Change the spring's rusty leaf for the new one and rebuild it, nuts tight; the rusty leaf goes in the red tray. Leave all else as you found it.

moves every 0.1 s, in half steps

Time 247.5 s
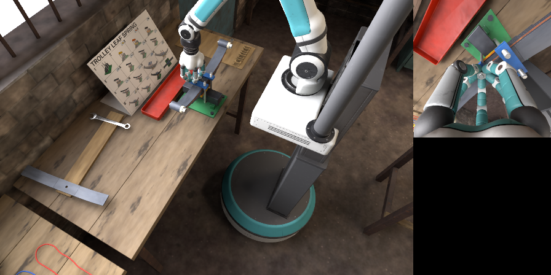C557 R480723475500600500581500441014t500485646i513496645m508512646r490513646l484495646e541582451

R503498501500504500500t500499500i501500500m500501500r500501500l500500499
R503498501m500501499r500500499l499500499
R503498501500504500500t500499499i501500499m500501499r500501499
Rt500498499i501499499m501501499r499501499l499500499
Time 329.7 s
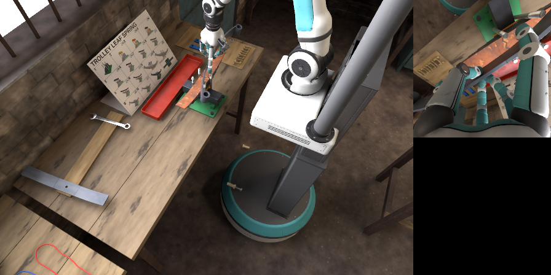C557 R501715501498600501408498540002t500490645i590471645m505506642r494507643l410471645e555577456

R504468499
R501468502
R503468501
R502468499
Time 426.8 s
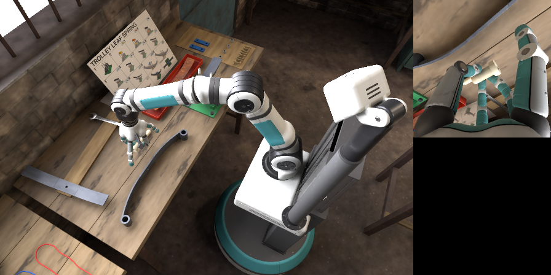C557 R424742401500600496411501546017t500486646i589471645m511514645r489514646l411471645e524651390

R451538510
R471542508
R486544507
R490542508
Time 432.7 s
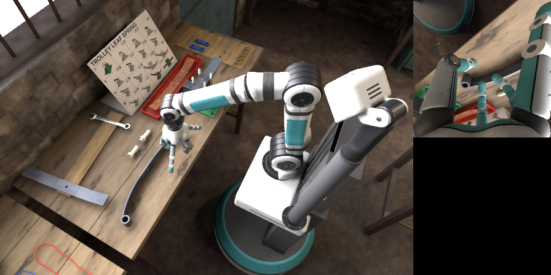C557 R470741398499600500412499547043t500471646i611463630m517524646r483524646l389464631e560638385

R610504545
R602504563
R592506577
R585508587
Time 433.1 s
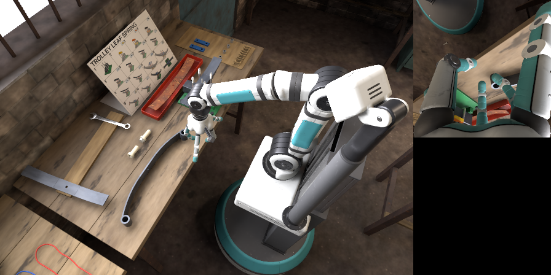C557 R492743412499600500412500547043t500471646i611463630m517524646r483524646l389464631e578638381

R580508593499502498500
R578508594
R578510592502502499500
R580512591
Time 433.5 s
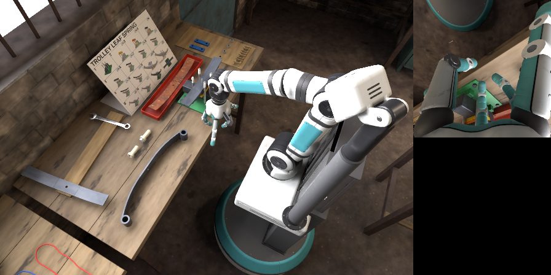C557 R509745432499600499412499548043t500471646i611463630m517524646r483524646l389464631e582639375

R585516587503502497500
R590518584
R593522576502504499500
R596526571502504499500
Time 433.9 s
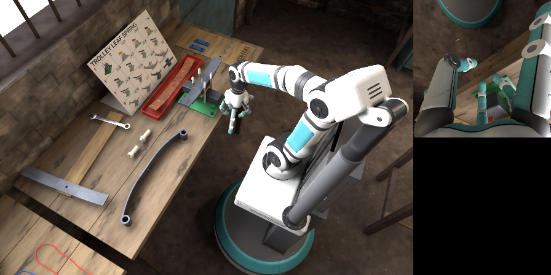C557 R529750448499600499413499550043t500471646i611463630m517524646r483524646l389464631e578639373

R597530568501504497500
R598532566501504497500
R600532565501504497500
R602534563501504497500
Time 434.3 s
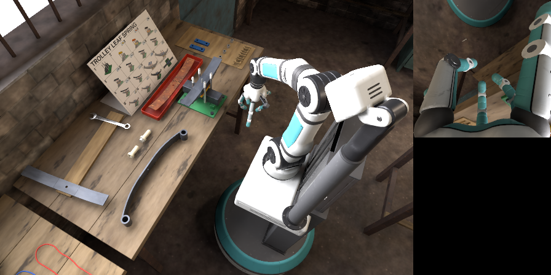C557 R551757462499600499415500552043t500471646i611463630m517524646r483524646l389464631e572638379

R600536563503504497500
R596542565503504497500
R589556563501504497500
R579568560501504497500
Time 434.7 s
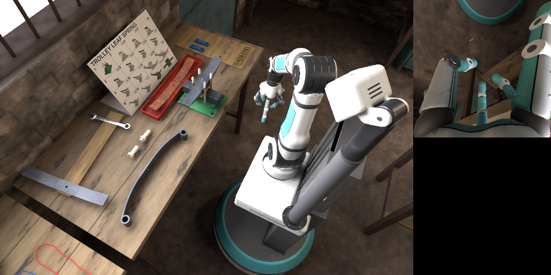C557 R571768474499600499416500555043t500471646i611463630m517524646r483524646l389464631e570639395

R566582556501504497500
R553594552502504499500
R539604546502504499500
R529610541501506497500
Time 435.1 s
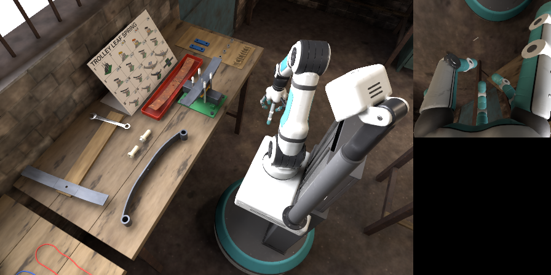C557 R581789485499600499418500557043t500471646i611463630m517524646r483524646l389464631e574645419

R521614537
R519616536502504499500
R519614536502504499500
R519614536504504499500
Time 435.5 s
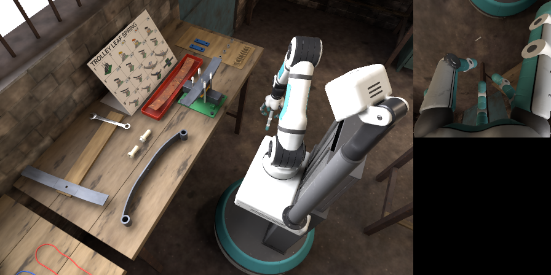C557 R585814492500600499420500560043t500471646i611463630m517524646r483524646l389464631e578660442

R517616537504504499500
R516614535502504499500
R515606531502504499500
R513594527502504499500
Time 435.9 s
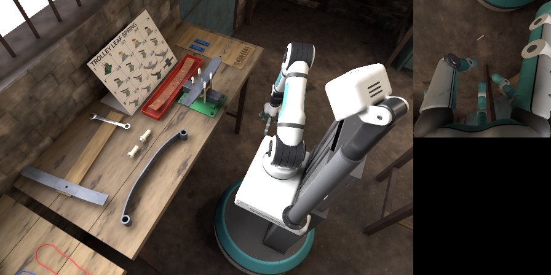C557 R588838499500600499422500562043t500471646i611463630m517524646r483524646l389464631e582679458

R512572521
R508546512502502499500
R504520505
hold
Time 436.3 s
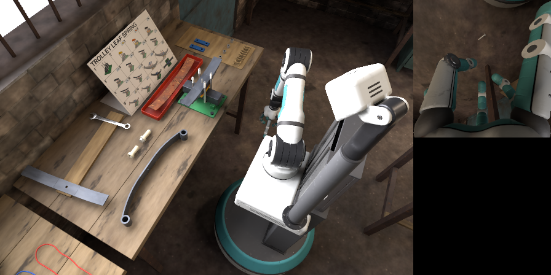C557 R590846502500600500422500563043t500471646i611463630m517524646r483524646l389464631e584690463

hold
hold
R500500500
hold
R499502498
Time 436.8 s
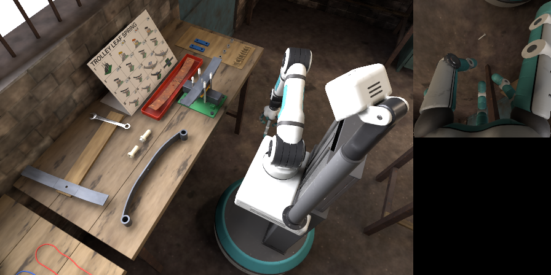C557 R590847502500600500422500563043t500471646i611463630m517524646r483524646l389464631e583690464

R499508498e500510500
R500516500e500518500
R500522500e500526500
R500528500e500530500
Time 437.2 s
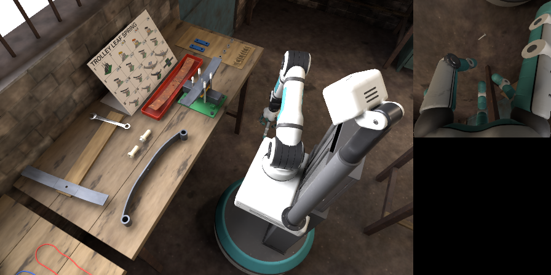C557 R590851502500600500422500563043t500471646i611463630m517524646r483524646l389464631e583693464

R499536498e500538500
R499542498e501544502
R499548498e501548504
R500544500e501546504
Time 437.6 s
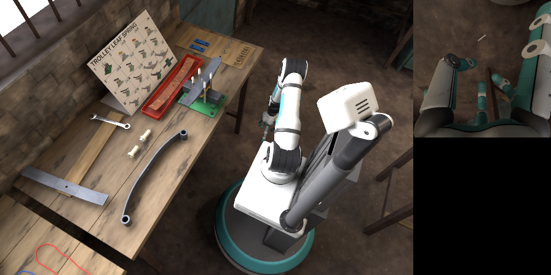C557 R590861502500600500422500563043t500471646i611463630m517524646r483524646l389464631e584703464

R499538498e501540502
R499532498e500536500
R499534498e500538500
R499538498e500540500
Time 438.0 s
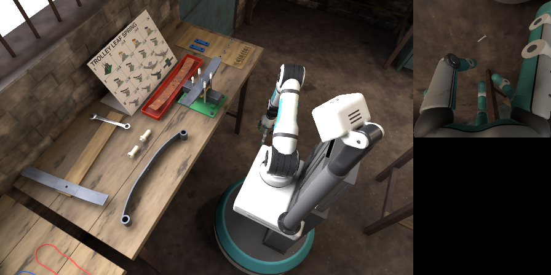C557 R590870502500600500422500563043t500471646i611463630m517524646r483524646l389464631e584711464

R499540498e500542500
R500540500e502542499
R500540500e502542499
R502538499e502540499
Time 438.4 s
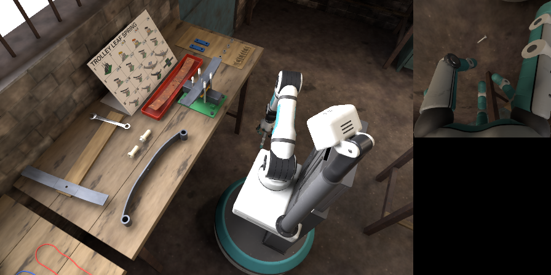C557 R590879502500600500422500563043t500471646i611463630m517524646r483524646l389464631e584721464

R501536497e502538499
R499536498e500538500
R500536500e500540500
R500540500e500542500
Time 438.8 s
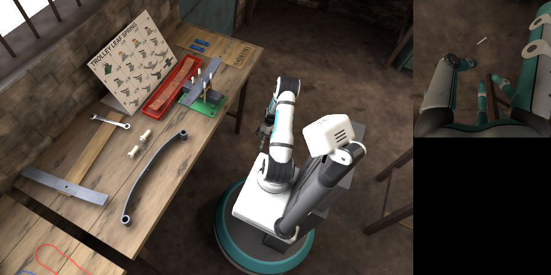C557 R590887502500600500422500563043t500471646i611463630m517524646r483524646l389464631e584729464

R499540498e500542500
R499542498e500542500
R500538500e500542500
R500540500e500542500
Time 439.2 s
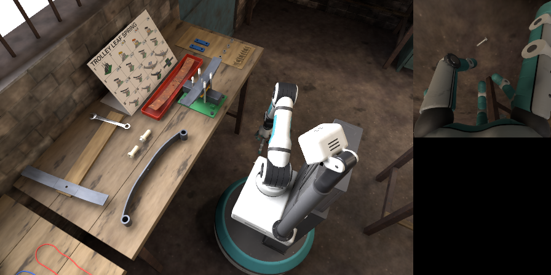C557 R590897502500600500422500563043t500471646i611463630m517524646r483524646l389464631e584739464

R500538500e500542500
R499540498e500542500
R499542498e500544500
R500542500e500544500
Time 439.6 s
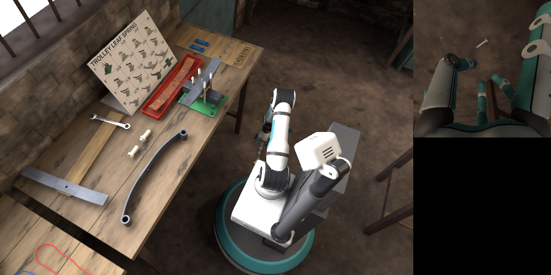C557 R590906502500600500422500563043t500471646i611463630m517524646r483524646l389464631e584748464

R500540500e500542500
R500538500e500540500
R500538500e500540500
R500540500e500542500
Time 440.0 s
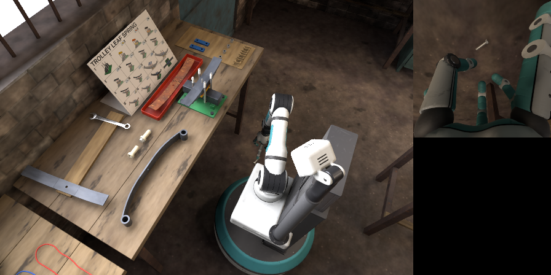C557 R590915502500600500422500563043t500471646i611463630m517524646r483524646l389464631e584757464

R499540498e500542500
R499540498e500542500
R500540500e500542500
R500540500e500542500
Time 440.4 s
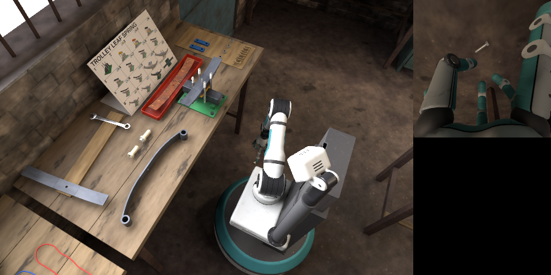C557 R590925502500600500422500563043t500471646i611463630m517524646r483524646l389464631e584767464

R500538500e500542500
R500536500e499538498
R500530500e501534496
R500522500e501526497
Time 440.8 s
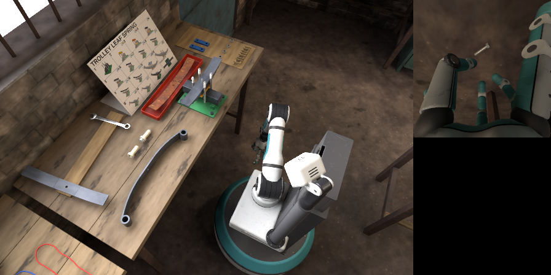C557 R590933502500600500422500563043t500471646i611463630m517524646r483524646l389464631e583775464

R500514500e500516500
R500506500e500508500
hold
R500500500
hold
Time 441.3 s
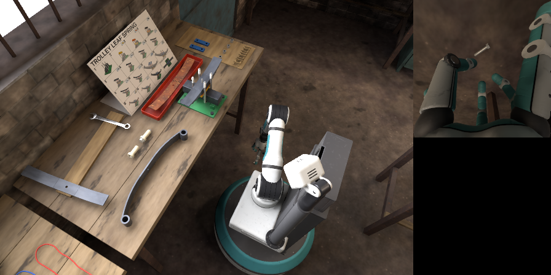C557 R590934502500600500422500563043t500471646i611463630m517524646r483524646l389464631e583777464

hold
hold
R500516500
R498534501
R498558501
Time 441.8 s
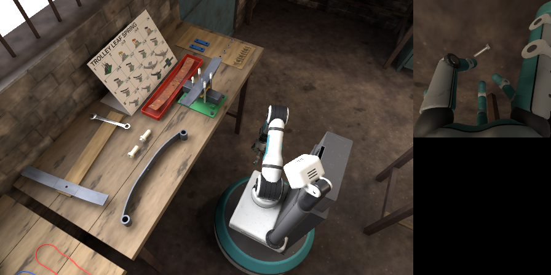C557 R590938502500600500422500563043t500471646i611463630m517524646r483524646l389464631e584780465

R498574501
R497580499
R496574501
R498566501
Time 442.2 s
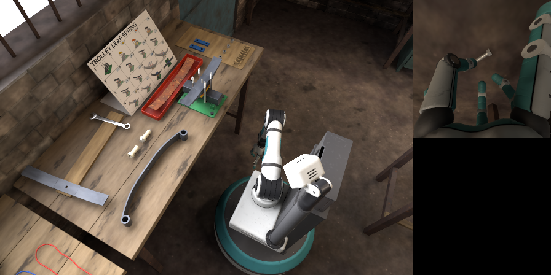C557 R589955503500600500422500563043t500471646i611463630m517524646r483524646l389464631e584796470

R500556500
R500542500
R500530500
R500516500
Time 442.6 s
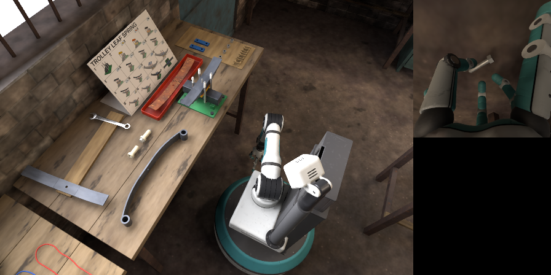C557 R589965503500600500422500563043t500471646i611463630m517524646r483524646l389464631e584805471

R500504500
hold
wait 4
R497498499
hold
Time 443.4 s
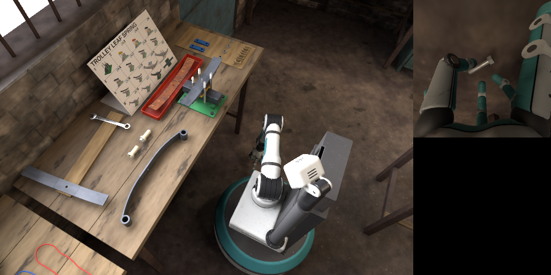C557 R589966502500600500422500563043t500471646i611463630m517524646r483524646l389464631e584806471

hold
hold
R500510500
R502520499500502500500
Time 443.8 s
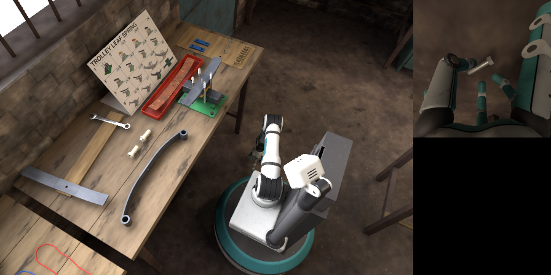C557 R589967502500600500422500563043t500471646i611463630m517524646r483524646l389464631e584807471

R502524499
R501522502
R501518502
R501512502
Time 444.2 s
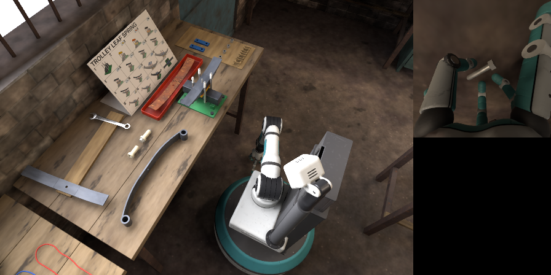C557 R589972503500600500423500564043t500471646i611463630m517524646r483524646l389464631e584812472

R500510500
R500508500
hold
hold
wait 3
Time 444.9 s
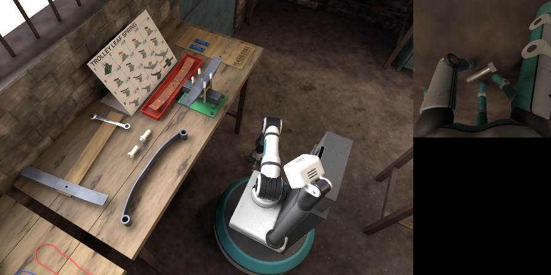C557 R589973503500600500423500564043t500471646i611463630m517524646r483524646l389464631e584814472

R500502500
R501504502
hold
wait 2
Rt500503500i501500499m498497500r502498500
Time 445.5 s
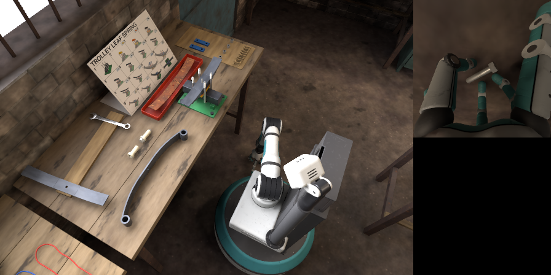C557 R589974503500600500423500564043t500471646i611463630m517524646r483523646l389464631e584815472

Rt500504500m497496500r503497500
Rt500504500r503497500
Rt500504500m497496500r503496500
Rt500504500m497496500r503496500
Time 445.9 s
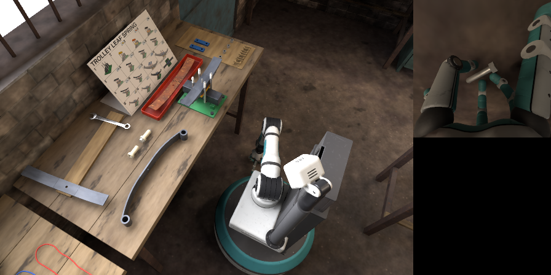C557 R589974503500600500423500564032t500476646i610464632m514519647r486520646l389464631e584815472

Rt500504500m497496500r503496500
Rt500504500m497496500r503496500
Rt500504500m497496500r503496500
Rt500504500m497496500r503496500
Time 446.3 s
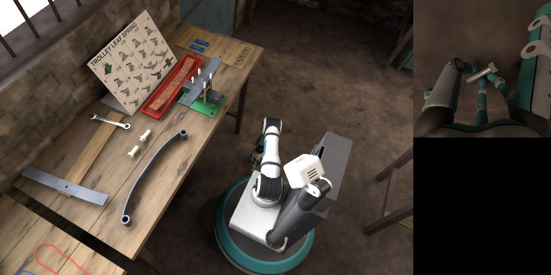C557 R589974503500600500423500564022t500481646i610464632m511515647r489515647l389464631e584815472

Rt500504500m497496500r503496500
Rt500504500m497495500r503496500
Rt500504500m497495500r503496500
Rt500504500m496495499r503495499
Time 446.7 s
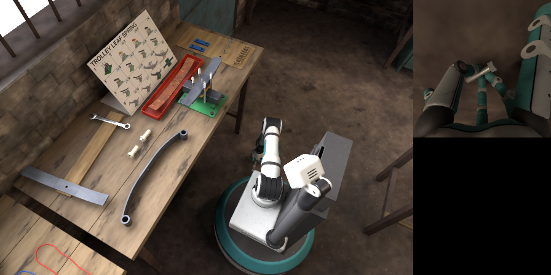C557 R589974503500600500423500564012t500485647i610464632m508511648r492511647l389464631e584815472

Rt500504500r503495499
Rt500502499m498497498r501498499
Rt500507496i501500499m496494496r504495496l501500500
Rt500511493i497501502m493490493r506491494l503501503
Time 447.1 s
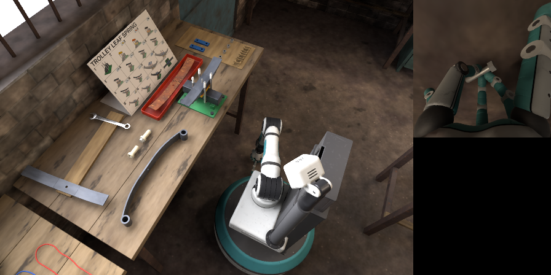C557 R589974503500600500423500564009t500486647i610464632m507510647r493510647l391464632e584815472

Rt500513492i494502505m492489492r507490493l506502505
Ri494502505l506502505
Ri496501503l506502504
Ri498501502l505502504
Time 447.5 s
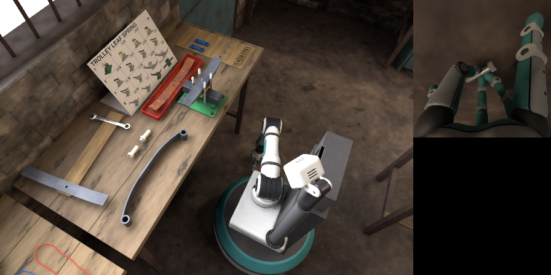C557 R589974503500600500423500564008t500487646i601467639m506509647r493509646l398467638e584815472

Rl504501503
Ri499500500l505502503
Ri499500500l502501501
Ri498501501
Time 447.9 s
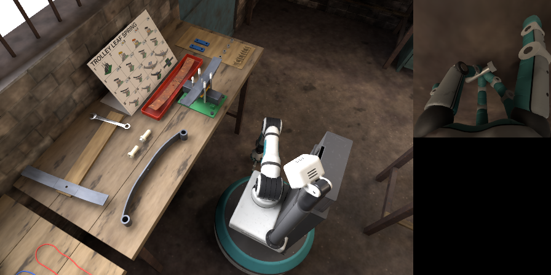C557 R589974503500600500423500564008t500487646i599468640m506509647r493509646l402468641e584815472

Ri495502503l503501502
hold
R500494500i495502503l504501503
R500484500
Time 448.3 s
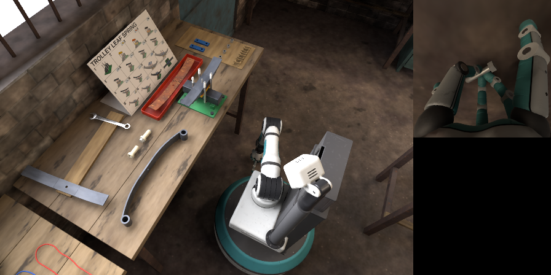C557 R589974503500600500423500564008t500487646i594470643m506509647r493509646l404469643e584814472

R500472500i497501501m493489493l499500499
R500462500l496499497
R501444497i498500501
R501424497i497501501l501500500
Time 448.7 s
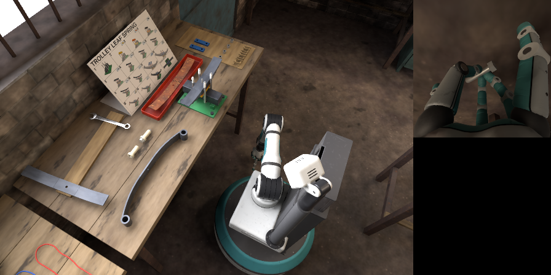C557 R589963503500600500423500564008t500487646i592470644m506509647r493509646l402468641e584806471

R502410499498500501500
R501404497
R501406497l504501502
R501414497
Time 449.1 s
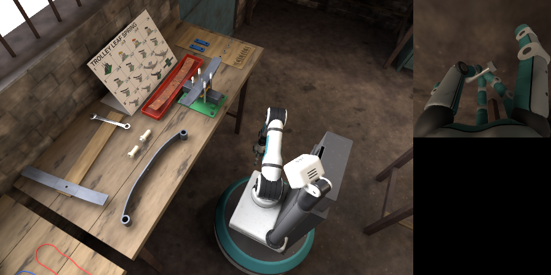C557 R590943502500600500423500564008t500487646i589471645m506509647r493509646l406469643e584787467

R501432497m494489493l504501502
R499452498
R500472500
R500486500l502501501
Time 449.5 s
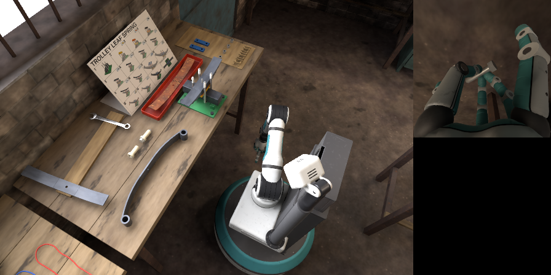C557 R590934502500600499423500564008t500487646i589471645m507509647r494509646l409470644e583778464

hold
R500498500
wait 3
R500494500
R500486500e500488500
